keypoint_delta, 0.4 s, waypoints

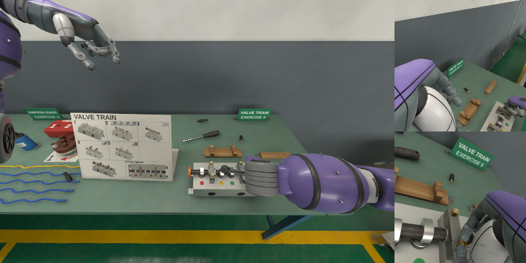R 182 466 258, 1 100 5, 47 -5 88, 0, tips 17 35 106, 19 55 107, 7 45 63, -10 43 55. L -224 87 344, 49 77 -40, -64 0 -77, 25, tips 15 -19 125, 15 -75 125, 6 -43 74, -10 -40 66. Base. Head 0 42. Camera 575, 0 67 74, 100 0 0

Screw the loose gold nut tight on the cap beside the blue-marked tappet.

R498500500501500495506500503t501508496i501493497m500500500r500500500 L500500500502501503497501496t500500500i500500500m500500500r500500500 B500500500 E500500
